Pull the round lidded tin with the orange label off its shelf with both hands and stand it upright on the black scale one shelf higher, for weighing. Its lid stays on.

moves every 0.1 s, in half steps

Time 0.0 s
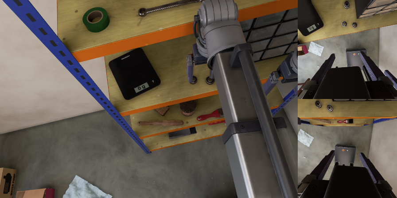C564 R567646316500600500600500509080e576583293 L519646332500600500600500509080e522583307

R500498500 L500498500
R498498501502498499500 L500498494502500499500
R493498504506494500500 L498498484506502500500
R486498510511490501500 L494496469513504501500
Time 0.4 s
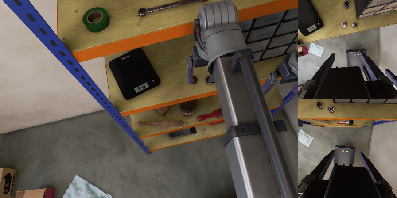C564 R566646317500600503599500512080e576583292 L519646331500600503600500508080e522583305

R478496516517484502500 L488494456519504501500
R469494523522478504500 L482492451525506501500
R466490526524474506500 L479490454527508501500
R464488528527474507500 L476486471529512500500
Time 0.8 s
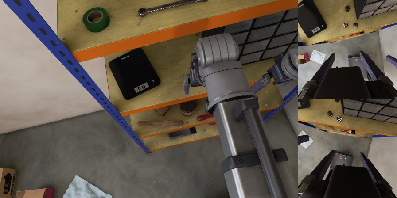C564 R559645322495598518596500528080e573583289 L515645321500598520600500503080e520583286

R464486528527474507500 L473484493527516501500
R464484528525474510500 L468482513525518499500
R464480528526472512500 L466482526524520498500
R464478528526472512500 L466478526524520498500
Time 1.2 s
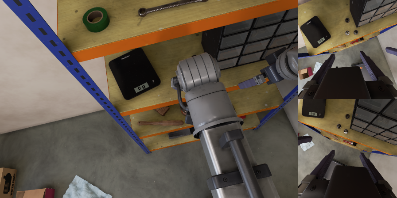C564 R551641327483593533589500546080e573583285 L508641324504592538599500490080e513583276

R464474526525474514500 L465476518526518497500
R465472524523476515500 L471474508524516496500
R470472521520478513500 L474472503524516496500
R478476516515482510500 L481476499520512497500
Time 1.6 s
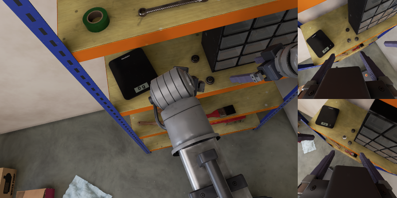C564 R544636332468585542580500560080e574583283 L502636325512584552597500478080e504583270

R483482513510486508500 L487482497514508496500
R491488506505492505500 L493490498
R497494503
hold
hold
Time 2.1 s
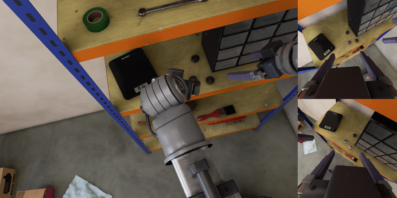C564 R542635334463582544577500564080e576583284 L501635325514582555597500476080e501583267

hold
hold
hold
L502498499
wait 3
R502500499 L502500499
R502506499e499508498 L502504499e501508498
R502514499e499518498 L502514499e501518498
R500524500e501528498 L502524499e499528496
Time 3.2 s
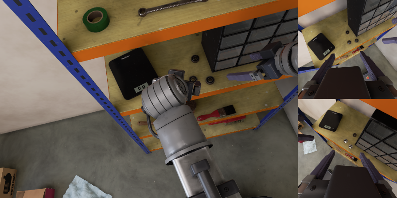C564 R542636333463582544577500564080e576585284 L501636325514582555597500476080e501585267

R500532500e499536498 L500532500e499536498
R500540500e499540498 L500540500e500540500
R502546499e498544501 L500546500e501544502
R501554498e497546503 L502554499e501546504
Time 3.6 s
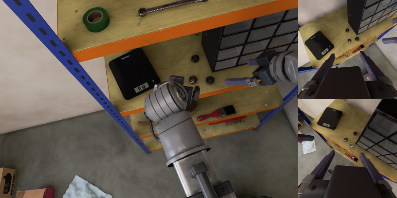C564 R542644334463582543577500564080e575593284 L501644325514582555597500476080e501593267

R502556499e497546503 L501556498502500499500e501546504
R500552500502500501500e497546503 L502552499e501546502
R500552500e498546501 L500552500e501546502
R499554498e498546501 L500554500e501546504
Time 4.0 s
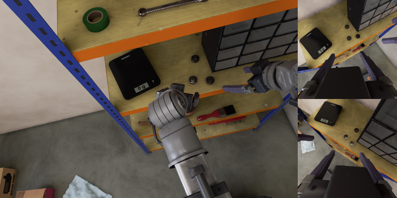C564 R542655333464583543577500564080e575603284 L501655325514583554597500476080e501603268

R502552499e499546502 L499554498e501546502
R502552499e500546500 L502552499e500546500
R502552499e500546500 L502552499e500546500
R500552500e498546501 L502552499e501546502
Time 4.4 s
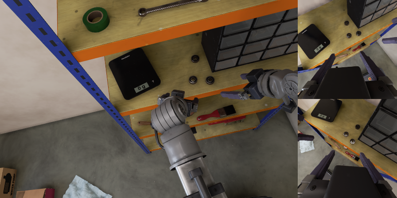C564 R542665333464583543577500564080e575613284 L501665325514583554597500476080e501613268

R500552500e499546502 L500554500e501546502
R500552500e499546502 L500554500e501546502
R502552499e500546500 L500552500e501546502
R502554499e501546502 L502554499e500546500
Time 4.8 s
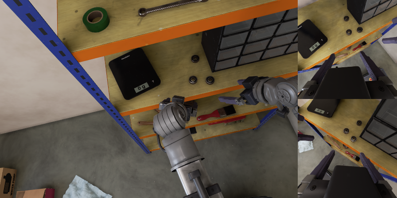C564 R542675333464583543577500564080e575623284 L501675325514583554597500476080e501623268

R502554499e499546502 L502554499e501546502
R500552500e498546501 L502554499e500546500
R500552500e500546500 L500552500e500546500
R502552499e500546500 L499550498e500546500
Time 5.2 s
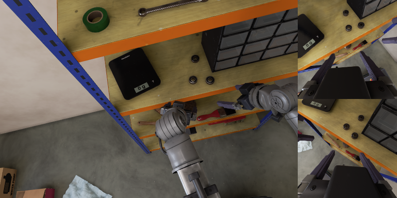C564 R542684334464583543577500564080e575633284 L501684325514583554597500476080e501633268

R502552499e500546500 L499552498e500546500
R500552500e498546501 L502554499e501546502
R500552500e498546501 L502554499e501546504
R502550499e500546500 L500550500e500546500
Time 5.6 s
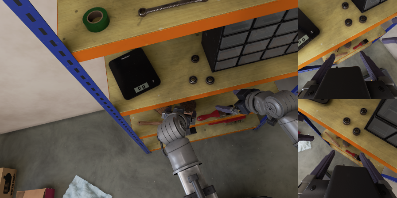C564 R542695334464583543577500564080e575643284 L501695325514583554597500476080e501643268

R501550498e500546500 L500550500e500546500
R499550498e500546500 L500550500e501546502
R500552500e498546501 L502552499e501546502
R500548500e500546500 L502548499e500546500
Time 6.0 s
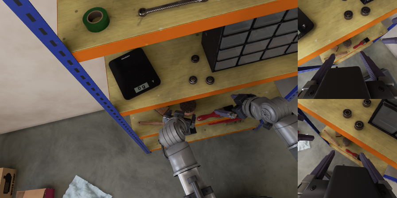C564 R542703333464583543577500564080e575653284 L501703325514583554597500476080e501653268

R502542499e503546495 L502542499e498546494
R502530499e505536495 L500532500e498536494
R502520499e501524498 L499520498e499524498
R500508500e500510500 L500510500e500510500
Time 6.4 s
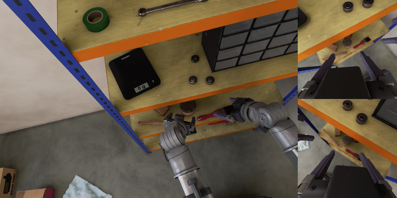C564 R542712333463582544577500564080e576660283 L501712325514582556597500476080e501660267

R500502500
hold
hold
hold
R502504499 L502504499
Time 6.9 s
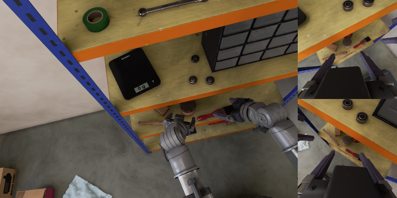C564 R542712333463582544577500564080e576661283 L501712325514582556597500476080e501661267

R502512499e500512500 L502510499e500512500
R500520500e500522500 L500520500e500522500
R500526500e500528500 L500526500e500528500
R500532500e500534500 L500534500e500534500
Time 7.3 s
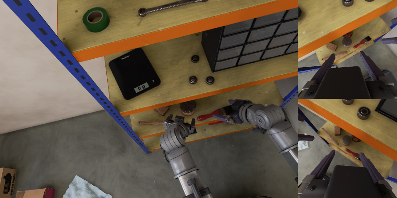C564 R542717333463582544577500564080e576665283 L501717325514582556597500476080e501665267

R502540499e500540500 L500540500e500540500
R502546499e499544502 L500548500e501544502
R500554500e497546505 L501554498e501546504
R500556500e495546505 L502556499e502546506
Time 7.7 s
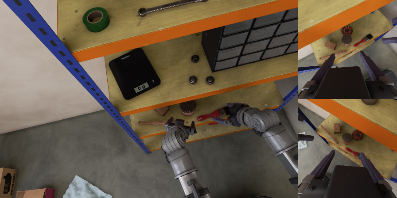C564 R542726333464582544577500564080e575674284 L501726325514582555597500476080e501674267

R500558500e495546505 L500558500e502546506
R502552499e498546501 L500552500e501546504
R502552499e500546500 L502552499e500546500
R501550498e500546500 L502552499e500546500
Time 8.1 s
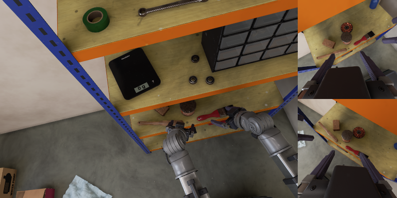C564 R542736333464583543577500564080e575684284 L501736325514583554597500476080e501684268

R500554500e499546502 L500554500e501546502
R500554500e499546502 L500554500e501546502
R500554500e499546502 L500554500e501546502
R500552500e500546500 L500554500e501546502
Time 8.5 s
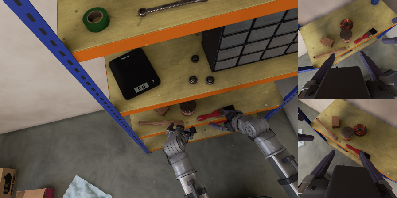C564 R542748333464583543577500564080e575694284 L501748325514583554597500476080e501694268

R500552500e498546501 L499554498e501546502
R502550499e500546500 L499550498e499546498
R502552499e500546500 L502550499e500546500
R500552500e500546500 L502552499e501546502
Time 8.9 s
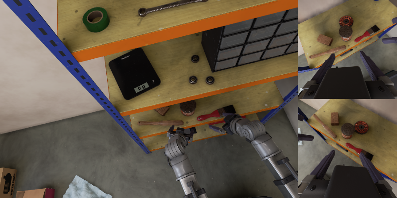C564 R542756333464583543577500564080e575704284 L501756325514583554597500476080e501704267

R500554500e499546502 L500554500e501546504
R500552500e498546501 L500554500e501546502
R502552499e500546500 L500552500e501546502
R502552499e500546500 L502552499e501546502
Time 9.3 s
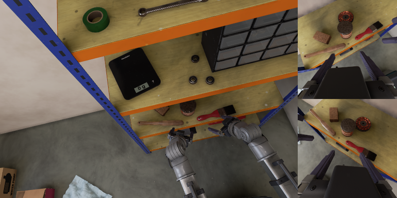C564 R542767333464583543577500564080e575714284 L501767325514583554597500476080e501714268

R500552500e500546500 L500552500e501546502
R500552500e500546500 L500552500e501546502
R500552500e498546501 L500554500e501546502
R501550498e500546500 L502550499e500546500
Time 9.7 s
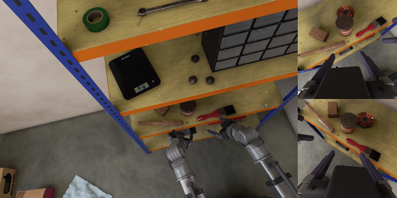C564 R542776334464583543577500564080e575724284 L501776325514583554597500476080e501724268

R500550500e500546500 L502550499e500546500
R500554500e499546502 L500554500e501546502
R500552500e499546502 L500552500e501546502
R502554499e500546500 L500554500e501546502
